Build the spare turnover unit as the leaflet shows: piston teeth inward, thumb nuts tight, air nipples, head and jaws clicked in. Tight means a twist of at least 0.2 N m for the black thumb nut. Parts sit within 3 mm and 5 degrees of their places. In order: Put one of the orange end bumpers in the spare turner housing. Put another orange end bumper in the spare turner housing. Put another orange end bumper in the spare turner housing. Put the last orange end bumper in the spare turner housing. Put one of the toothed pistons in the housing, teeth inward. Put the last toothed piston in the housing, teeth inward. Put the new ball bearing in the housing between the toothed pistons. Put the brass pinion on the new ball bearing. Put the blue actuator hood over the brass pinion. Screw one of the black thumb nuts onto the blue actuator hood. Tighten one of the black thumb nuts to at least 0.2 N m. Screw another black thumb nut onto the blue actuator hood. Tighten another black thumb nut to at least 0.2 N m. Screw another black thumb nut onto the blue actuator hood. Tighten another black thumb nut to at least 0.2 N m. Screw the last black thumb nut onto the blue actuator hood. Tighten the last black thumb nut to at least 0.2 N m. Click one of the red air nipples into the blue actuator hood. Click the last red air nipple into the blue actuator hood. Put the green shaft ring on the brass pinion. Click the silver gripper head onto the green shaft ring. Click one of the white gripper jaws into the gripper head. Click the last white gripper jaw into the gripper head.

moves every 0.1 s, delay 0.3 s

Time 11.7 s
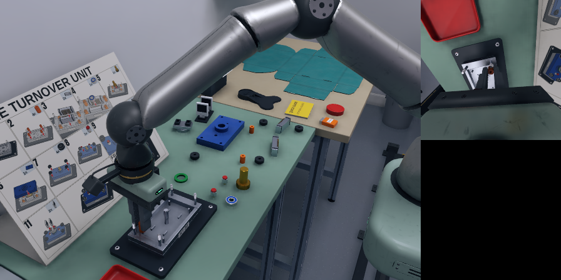C533 R467640386500600500419500559013e542541418

hold
R500501500500500500514
R500501500500500500508
hold
hold
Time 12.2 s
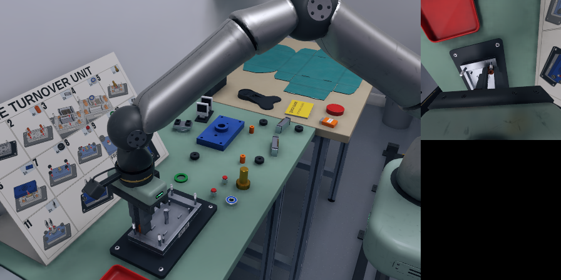C533 R467641386500600500419500559013e542542417

hold
hold
R500491500
R502483502
R510475512500502500500
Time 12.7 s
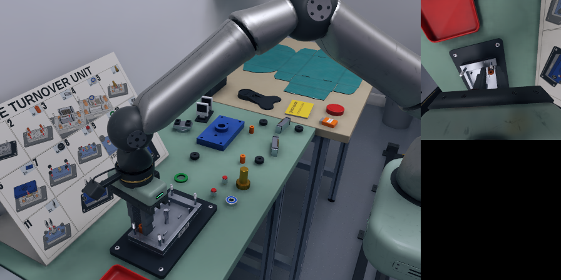C533 R467642386500600500419500559021e542542417

R518472523500504499512e521475517
R526479533500505500500
R532492539500506500500
R534500542500507499500
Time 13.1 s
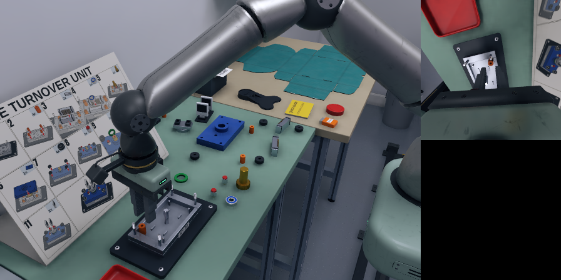C533 R470633390500600500420500561021e545537419

R534503542500507499500
R534504541500507500500
R534503541500507500500
R534503542500507499500
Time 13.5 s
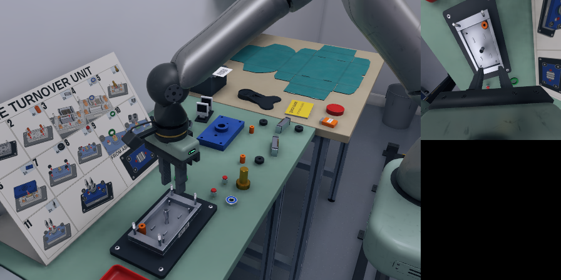C533 R484630407500600500427500568033e556526428

R533503542500507499500
R534503541500506500500
R534503541500506500500
R534504542500507499500
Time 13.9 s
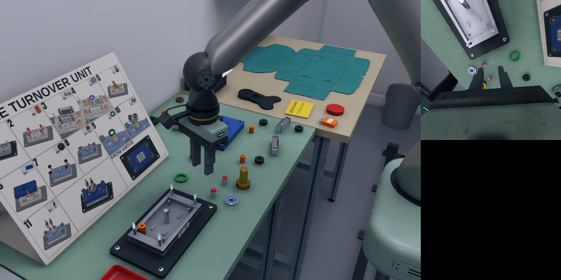C533 R497631423500600500433500574033e568518435

R533506541500507499500
R529512536500506500500
R524516530500505500500
R515517518
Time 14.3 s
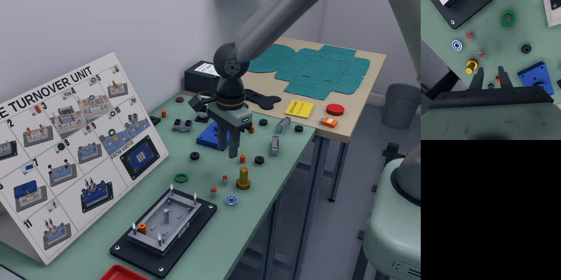C533 R513633444500600500442500582033e578513440

R507514508
R502508502
hold
R500500500500501500500
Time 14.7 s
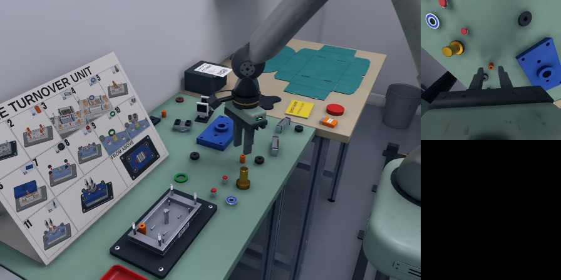C533 R522640455500600500447500585033e581513445

hold
hold
hold
hold
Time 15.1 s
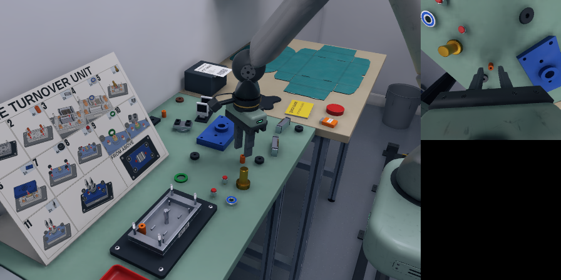C533 R522641455500600500448500585033e581514446

R500505500
R500511500
R500513500
R500511499
hold
R500501500
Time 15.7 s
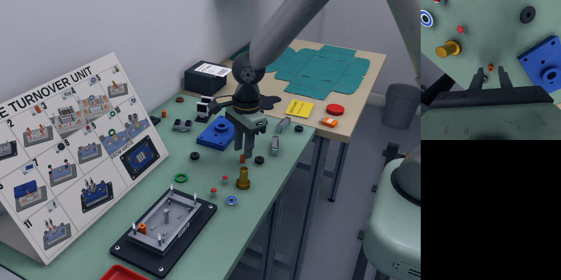C533 R522644455500600500448500585033e579515447

hold
R500500500500500500467
R500500500
hold
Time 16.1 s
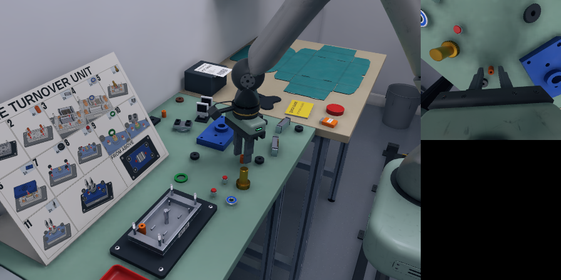C533 R522646455500600500448500585033e577517447

hold
hold
hold
R500492500
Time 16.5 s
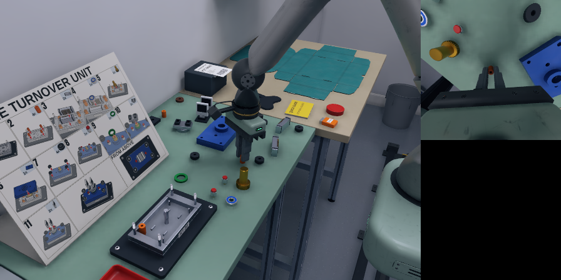C533 R522646455500600500448500585013e577517447

R499482498500499500500
R494469490500498500500
R487463480500497500500
R480470467500495500500
R475482458500494500500
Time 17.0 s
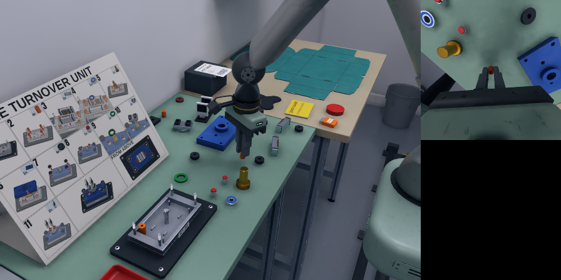C533 R522643455500600500447500585013e580515446

R472490455500493500500
R472495453500493500500e481507491
R472497453500493500500
R472497453500493500500
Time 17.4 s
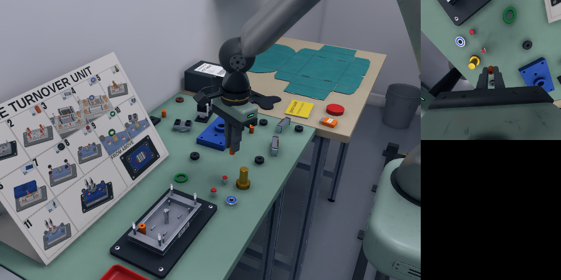C533 R512629439500600500440500580012e582511438

R472497453500493500500
R471497453500493500500
R471497453500493500500
R472497452500493500500
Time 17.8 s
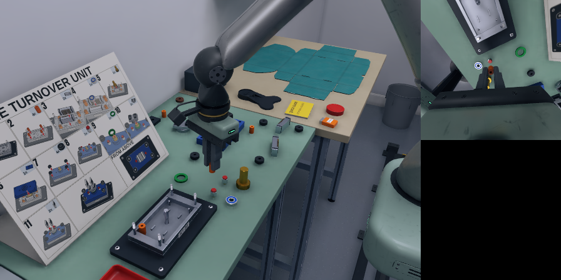C533 R500628418500600500432500573012e573514433

R472499452499493501500
R472502454500493501500
R476511461500494500500
R481521468500495500500
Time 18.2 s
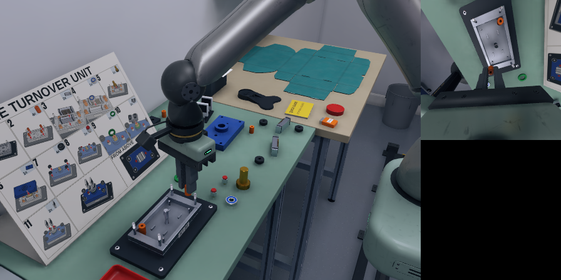C533 R488626397501600500425500566012e562521426

R489521482
R496516493
R499508500
hold
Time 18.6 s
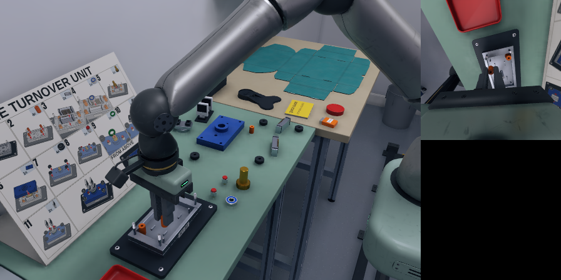C533 R479632381501600501419500559012e550530418

R500500500
hold
hold
hold
hold
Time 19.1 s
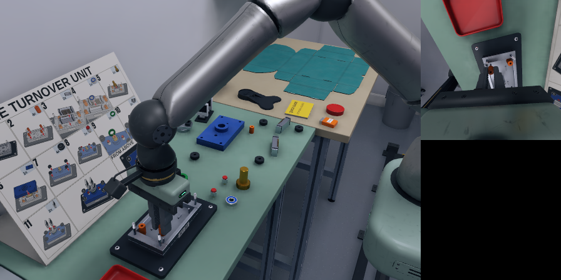C533 R478635380500600500419500559012e548533416

hold
R500504500
R500509500
R501511500
R501509500
R500508500
R500507500
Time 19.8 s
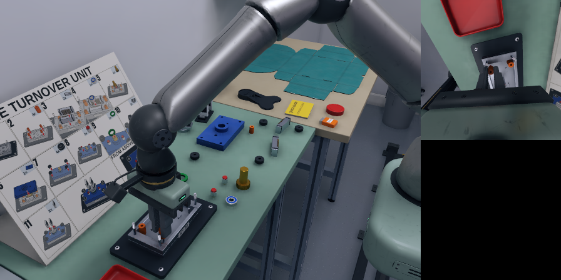C533 R478638380500600500419500559012e547534416

R500504499
hold
R500500500
hold
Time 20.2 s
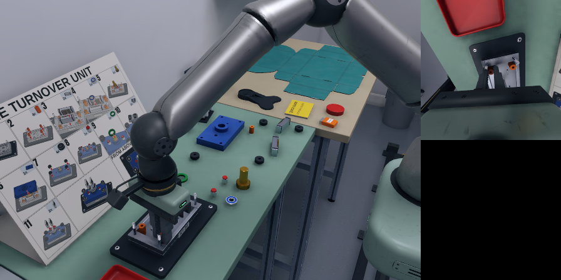C533 R478641380500600500419500559012e546535416

hold
hold
R500500500500500500514
R500500500500500500509
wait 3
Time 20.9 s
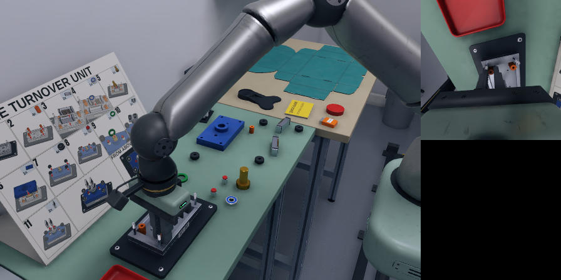C533 R478641380500600500419500559017e546535416

hold
R500492500
R501484503500501500500
R507475514500504500500
R513473527500507500512
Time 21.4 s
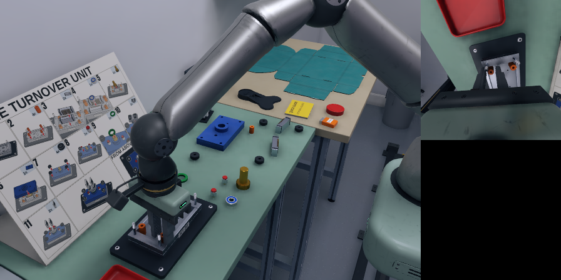C533 R478641380500600500419500559021e546535416

R518480539500510500500
R522492545500512500500
R523500547500514500500e522484522
R523503548500514500500
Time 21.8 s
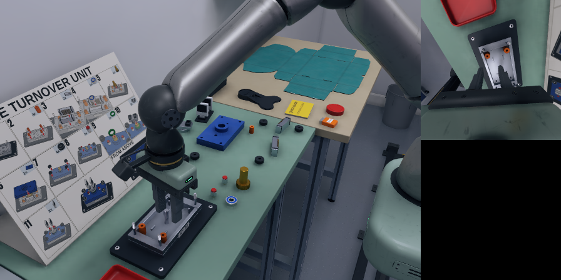C533 R482631388500600500424500565033e552528419

R523504548500513500500
R524503548500513500500
R524503548500513499500
R523504548500513499500
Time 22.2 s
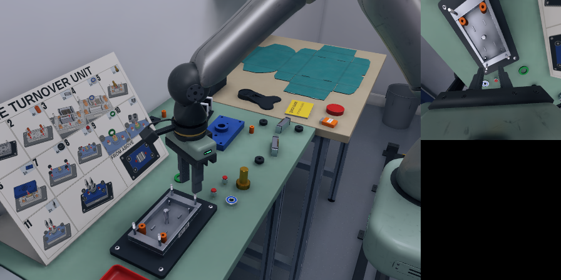C533 R492631409500600500439499579033e562521428

R523503547500513500500
R523503548500513500500
R523503548500513500500
R523504548500514500500
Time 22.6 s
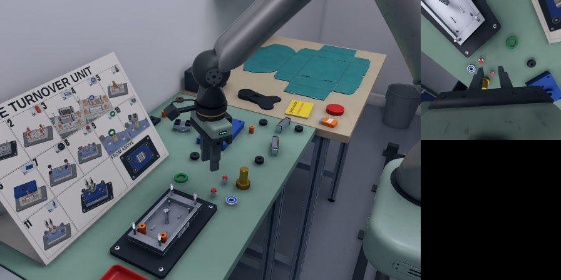C533 R502632430500600500456500590033e571516435

R524503548500514500500
R523503548500513500500
R523504548500513499500
R524504548500513499500
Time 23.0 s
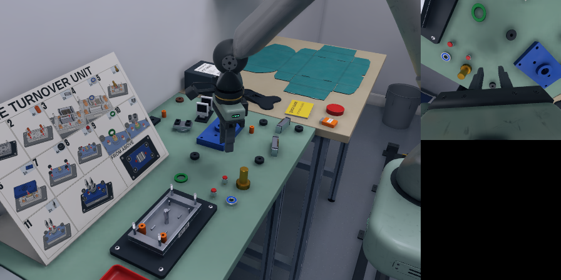C533 R512634452499600500476500597033e578514441

R523504547500513500500
R523504547501513500500
R521507543501512500500
R518511537500510500500
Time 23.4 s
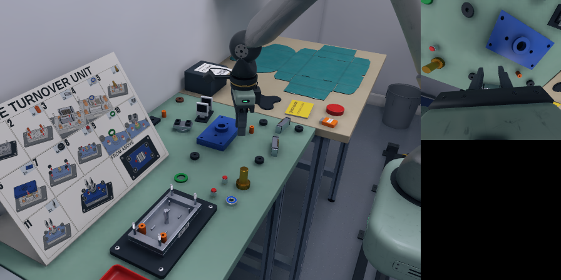C533 R522635473500600500495500600033e582514448

R512512524500507500500
R505511512
R502507503500501500500
hold
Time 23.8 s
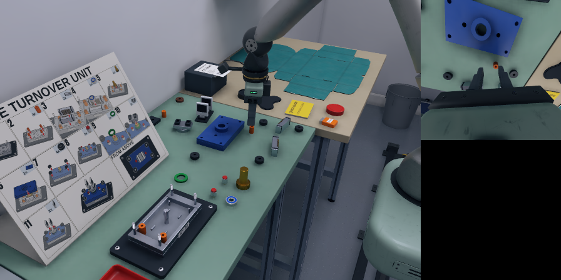C533 R531639491500600500512500599033e585517455

R500500500
hold
hold
hold
hold
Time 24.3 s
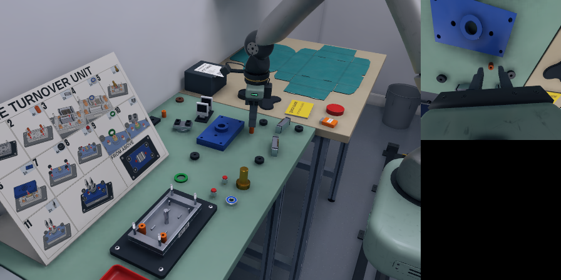C533 R531641492500600500514500599033e584518458

R500505500
R499511500
R499513500
R500510500
R500505500
hold
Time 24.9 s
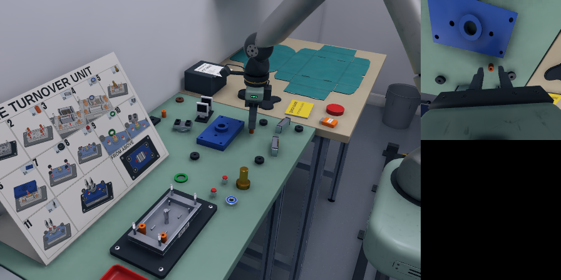C533 R531644492500600500514500599033e583519459

hold
R500500500500500500467
hold
hold
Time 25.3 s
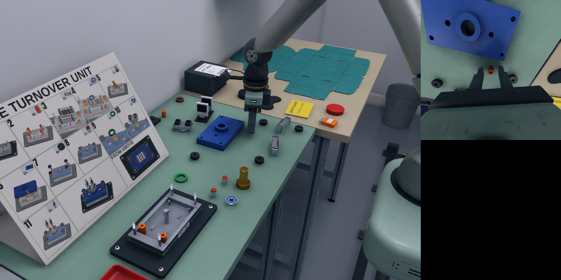C533 R531646493500600500514500599033e582521460

hold
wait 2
R499492498
R497484494500498500500
R491478480501493500500
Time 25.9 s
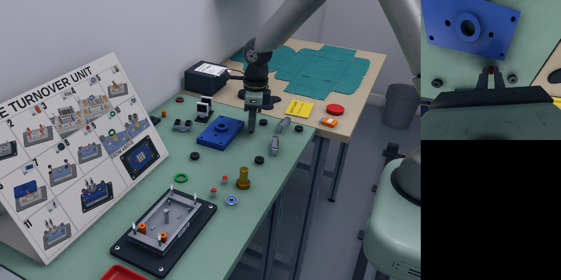C533 R531646493500600500514500599013e582521460

R484477466500489500500
R479480456500485500500
R478487453500484500500
R477490451500483500500
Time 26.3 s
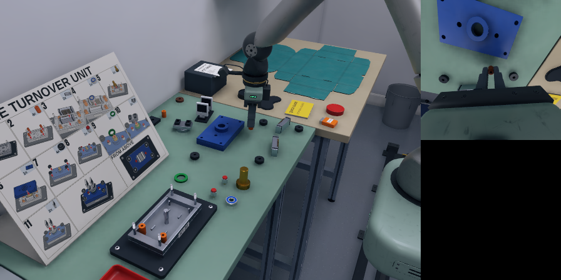C533 R529641488500600500509500600013e584517456

R477490451500483500500
R477490451500483500500
R477490451499483500500e493499489
R477491451499483500500e491501490
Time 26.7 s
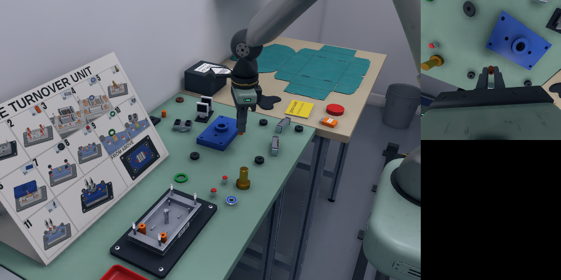C533 R520634468499600500485500599013e583513446

R477491451500484500500e489502488
R476490451500484500500
R477490451500483500500
R477491451500483500500
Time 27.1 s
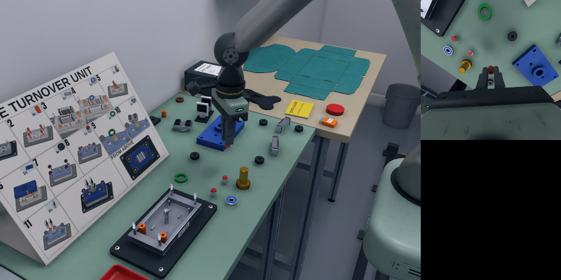C533 R510629446500600500460500592013e579513440

R477492451500483500500
R477496452500483500500
R478503453499484500500
R482517463499488500500
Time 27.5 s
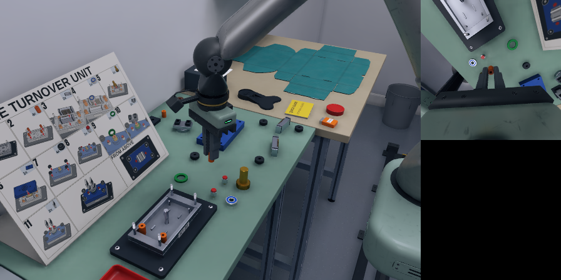C533 R500625424500600500438500579013e573514434

R488528475500491501500
R493527487500495501500
R498518495
R500509500
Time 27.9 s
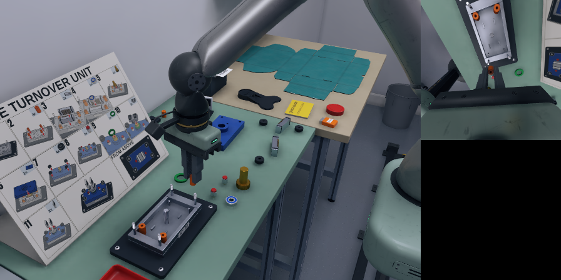C533 R491627405501600500422501562012e563520429

hold
hold
R500500500
hold
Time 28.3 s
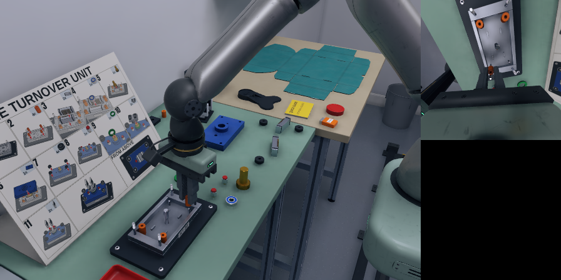C533 R490636401500600500419500559012e558524428

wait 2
R500504500
R500508500
R501510500
R501509500
R500508500
R499508500
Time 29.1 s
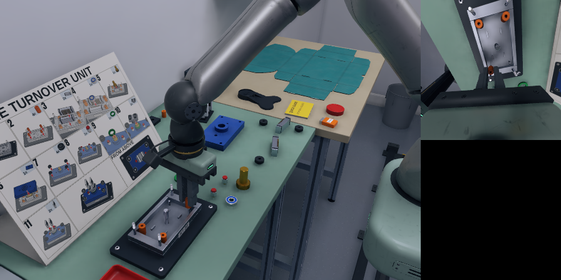C533 R490637401500600500419500559012e557525428

hold
hold
hold
R500501500500500500515
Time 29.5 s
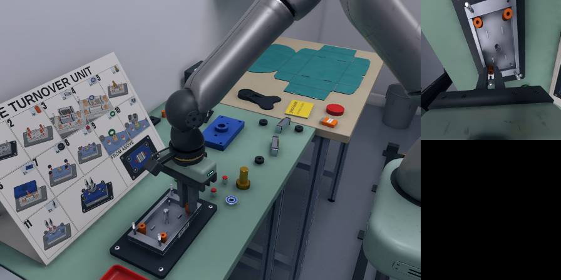C533 R490641401500600500419500559012e556527428

R500501500500500500509
hold
hold
hold
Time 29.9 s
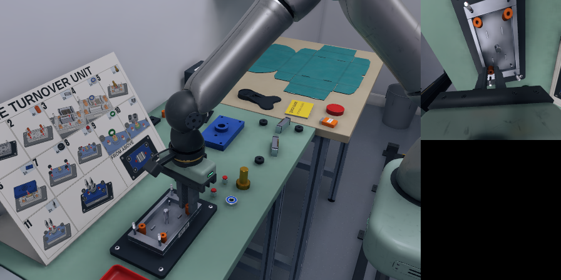C533 R490642401500600500419500559027e555527428

hold
R500491500
R500481502
R498468511500503500500
R495462522500506500512
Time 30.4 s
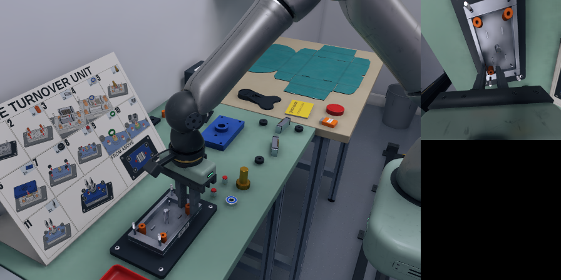C533 R490642401500600500419500559021e555527428

R492472536499510501500
R490489547499513501500
R488501554499515500500
R488506554499515501500
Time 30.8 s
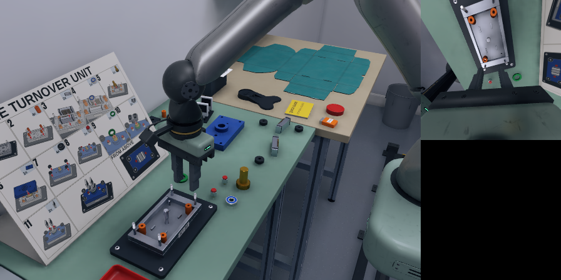C533 R488628408499600500423500564033e561522430

R489508554499515501500
R489509553499514501500
R488509554500514502500
R488509554500515502500
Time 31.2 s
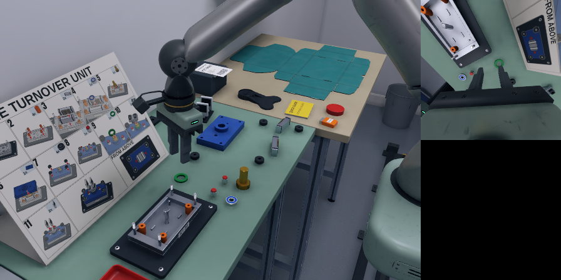C533 R483628431498600498439500579033e562523438

R488508553500515501500
R488509554500515501500e493521523
R488509554500515502500
R489509554499515502500
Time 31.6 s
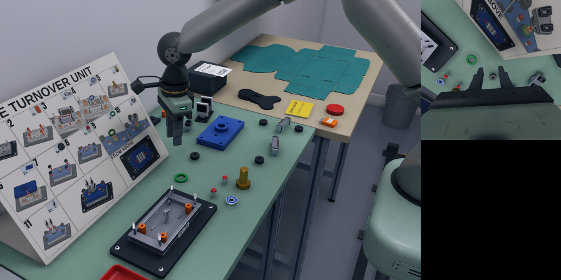C533 R477632455495600498459500591033e560530447

R489509553500514502500
R488509554500514502500
R488508554500515501500
R488508553500515501500
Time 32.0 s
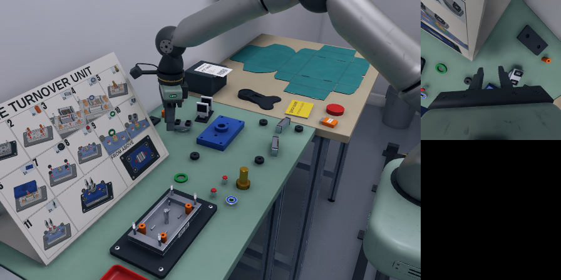C533 R472636478493600498480501598033e556540456

R489508550501514502500
R490508545501512502500
R493505533501509501500
R496503520501505501500
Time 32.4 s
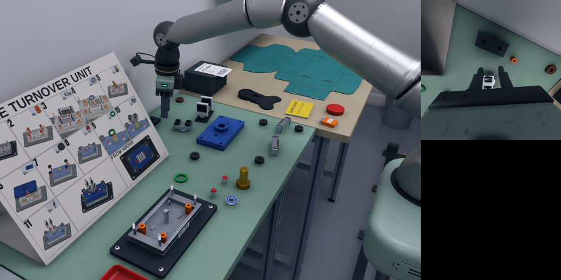C533 R467639499492600499500501600033e551555464

R498501509500502501500
R499501503500501500500
hold
hold
